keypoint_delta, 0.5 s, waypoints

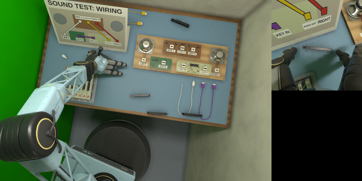R -186 1155 265, 23 88 41, 87 0 -49, 131, tips 0 -78 176, 30 122 159, 0 76 178, -30 122 159. Base. Camera 1205, -1 100 7, 100 1 0

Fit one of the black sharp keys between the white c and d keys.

R507493513503505491489508485t500501500i500503497m500499500r500503497 B500500500
